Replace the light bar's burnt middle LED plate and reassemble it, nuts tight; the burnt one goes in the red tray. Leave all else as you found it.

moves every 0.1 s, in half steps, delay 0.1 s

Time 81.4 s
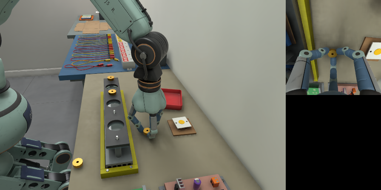C532 R503600361500600500596500473025t500478645i517510645m482510645e443479383

R500446500500504500500i503502501m497502501
R492434506500514500500t500497501i503502501m497502501
R484426513500530500500t500498501i503502501
R470424524500552500500
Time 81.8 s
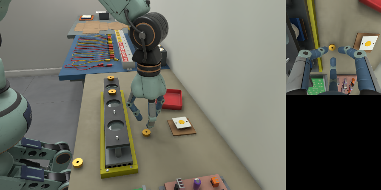C532 R502586362500600500593500462033t500475646i521512646m479512647e436471386

R456428536502572499500m499501500
R443444547502588499500
R435460553503596501500t500501500m501500500
R433478554503598501500m501500500
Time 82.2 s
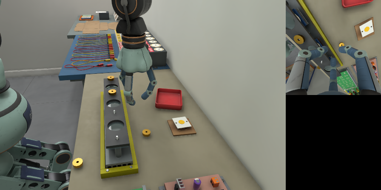C532 R490574372501600500553500415035t500475647i522513646m478512647e422460392

R433490554501602502500
R441496548501600502500
R455500539503600501500
R467502528503602501500
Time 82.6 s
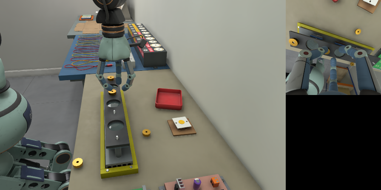C532 R477572382501600500480500402034t500476647i522513646m479512647e411454397

R480500517503602501500
R490500507502600499500
R496502502500602500500
R498508501501598502500
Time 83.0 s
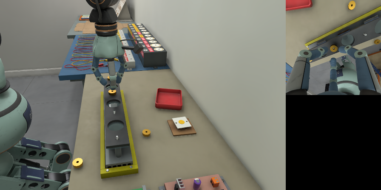C532 R475572384501600500423501436034t500476647i522513646m479512647e409453398

R500514500503592501500
R500514500500574500500
R500510500500550500500
R501506502500526500500
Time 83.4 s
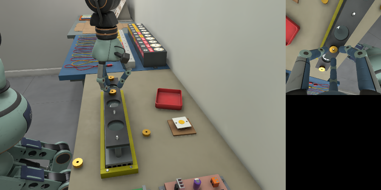C532 R474575385500600500400500496034t500476647i522513646m479512647e411454398

R502502499500508500500
hold
hold
hold
R500508500
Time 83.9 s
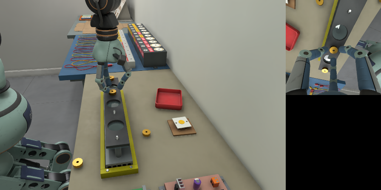C532 R475575384500600500400500499034t500476647i522513646m479512647e411454398

R501514497
R501518497
R502516499
R500512500
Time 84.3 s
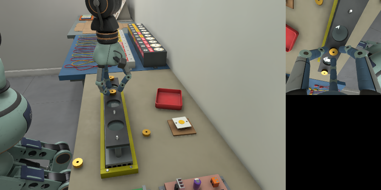C532 R475578384500600500400500499034t500476647i522513646m479512647e413455397

R500508500t500505500i496498500m504497500
hold
Rt500505500i496498500m505497500
Rt500505500i496497500m505497500
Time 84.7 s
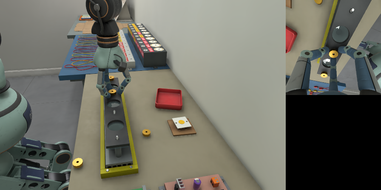C532 R475580384500600500400500499026t500480647i519511647m482510647e414456397

Rt500505500i496498500m505497500
Rt500503500i496497500m501500500
Rt500505497i493496497m508496496
Rt500514492i482490489m519489488
Rt500521488i474485482m527484481
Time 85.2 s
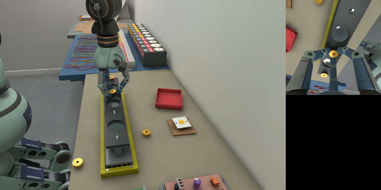C532 R475580384500600500400500499020t500483647i516509647m484509647e414456397

Ri475486483
Ri476488484
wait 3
R498498501500492500500
R498498501500452500500
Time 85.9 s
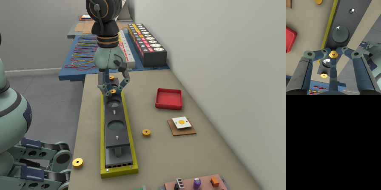C532 R475580384500600500400500497018t500484646i515508646m485509646e414456397

R500498500498408501500t500520488i475488483m527484481
R500498500498390501500t500523487i472486481m529483478
R498498501500386500500m530483478
R498498501500384500500t500522487i473486481
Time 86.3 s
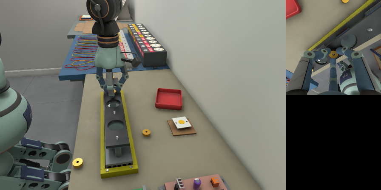C532 R475580384500600500430500429017t500484646i515508646m485508646e414456397

R499498498500392500500
R499498498500434500500
hold
R499498498499496498500
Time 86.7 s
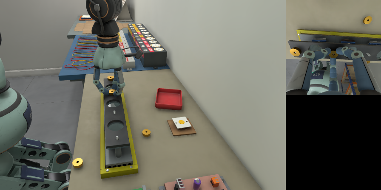C532 R475580384500600500474500403017t500484646i515508646m485508646e414456397

hold
hold
R499498498500456500500t500521488i474488483m528484480
R499498498498410501500t500519489i476489484m526485482
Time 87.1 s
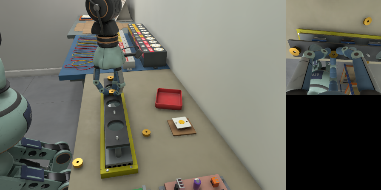C532 R475580384500600500488500401018t500484646i515508646m485508646e414456397

R499498498498396501500t500518490i478490486m525486483
R499498498500392500500t500517491i479490487m524487485
R501498497500392500500i480491488m523487486
R502498499499392498500t500516492m522487486
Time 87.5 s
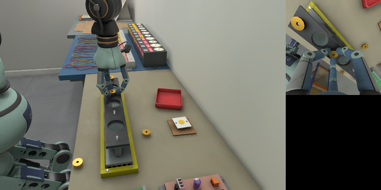C532 R474580384500600500563500423018t500484646i515509646m484508646e414456397

R502498499499392498500i481491489
R502498499498390501500t500515492m522488486
R502498499498390501500
R502498499500390500500i482491490m522489487
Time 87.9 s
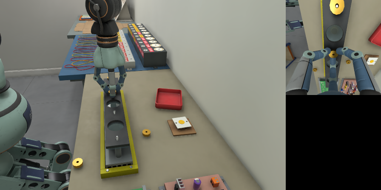C532 R474580384500600500600500493018t500484646i514509646m484508646e414456397

R502498499500392500500
R502498499499390498500
R503498501499392498500t499515492
R503498501498392501500
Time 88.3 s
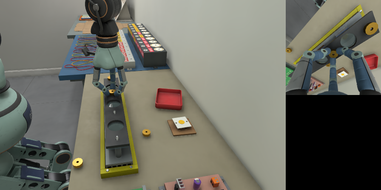C532 R474580384500600500573500568018t500484646i514509646m484508647e414456397

R503500501498392501500
R503498501500390500500
R501498502500390500500
R501500502499392498500
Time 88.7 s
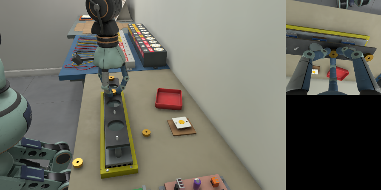C532 R474580384500600500500500600018t500483646i515509646m484508646e414456397

R501498502499392498500
R501498502498392501500t499512495i486494493m517492491
R501500502498390501500t500504498i495498498m506497497
R501498502500400500500t500499500i501500500m499500500
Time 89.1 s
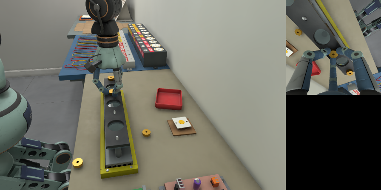C532 R475580384500600500435500576019t500483646i515509646m484508647e414456397

R499498503500436500500t500497500i502501500m497501500
Rt500495500i504502500m496502500
R500500500t500494500i505504500m495504500
R500500500500500500500t500495500m497503500
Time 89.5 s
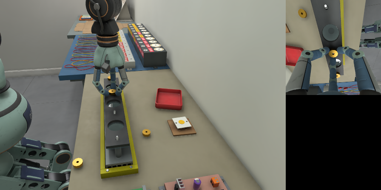C532 R475580384500600500411500546028t500477647i519511646m480510647e414456397

Rt500498500i502502500
hold
R500500500500508500500
R500500500500550500500
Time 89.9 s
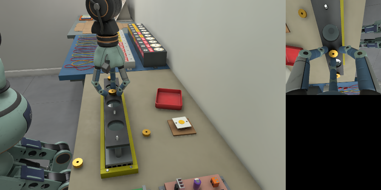C532 R475580384500600500412500548033t500475647i521513646m479512647e414456397

R500502500502594499500
R500502500502614499500
R500500500500618500500
R500500500501620502500
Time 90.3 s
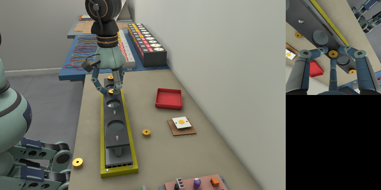C532 R475580384500600500472500596033t500475647i521513646m479512647e414456397

R500500500502618499500
R500500500502618499500
R500500500502616499500
R502500499500618500500
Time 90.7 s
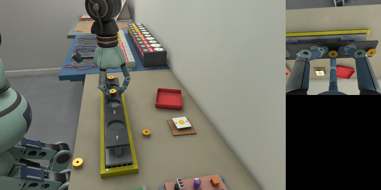C532 R475580384501600500557499582033t500475647i521513646m479512647e414456397

R500500500501618502500
R500500500502620499500
R500500500502620499500
R500500500502618499500
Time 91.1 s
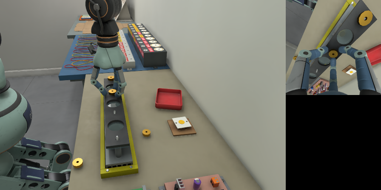C532 R475580384500600500600500507033t500475647i521513646m479512647e414456397

R500500500502618499500
R500500500500618500500
R500500500501620502500
R500500500502620499500
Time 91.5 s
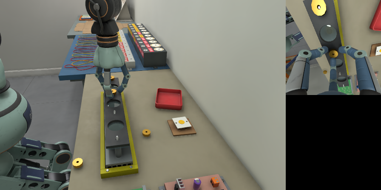C532 R475580384500600500568500427033t500475647i521513646m479512647e414456397

R500500500502620499500
R500500500502618499500
R500500500500618500500
R500500500500620500500
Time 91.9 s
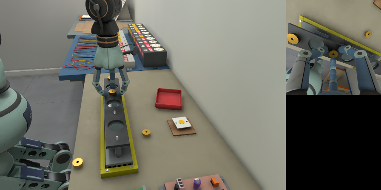C532 R475580384500600500485500401033t500475647i521513646m479512647e414456397

R500500500502618499500
R500500500502620499500
R500500500500616500500t500505500i496498500m505498500
R500500500500620500500
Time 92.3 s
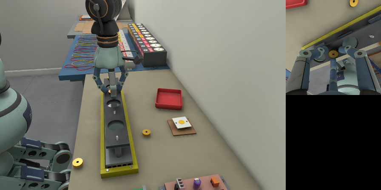C532 R475580384500600500414500449032t500476647i521512646m479512647e414456397

R500500500500610500500t500505500i496498500m505498500
R500500500500570500500t500505500i496497500m505497500
R501502502500516500500t500505500i496497500m505497500
R500500500500454500500t500500499i496497500m500499500
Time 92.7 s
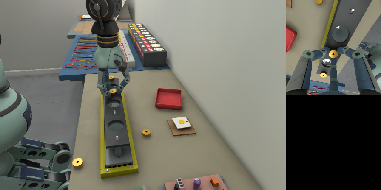C532 R475580384500600500400500498021t500482647i517510647m484510647e414456397

R500500500500406500500t500503498i496497498m505496497
R500502500500384500500t500510495i489493493m512492493
R500502500498382501500t500515493i483489489m519489489
R501500502498382501500t500516493i482489489m519489489
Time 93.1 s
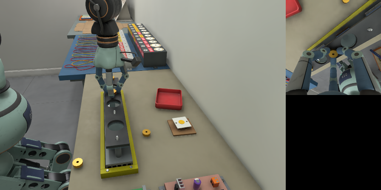C532 R475580384500600500431500428019t500482646i515509646m485509646e414456397

R501500502500380500500i483489490
R500500500500382500500
R500498500500380500500t500514493i484488490m518488489
R500500500500382500500
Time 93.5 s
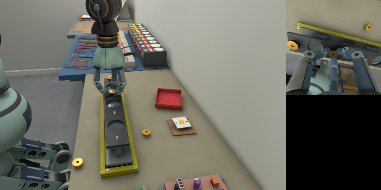C532 R475580384500600500513500401018t500483646i515510646m486509646e414456397

R500500500500382500500
R501498502498382501500
R501500502497380499500
R500500500500382500500
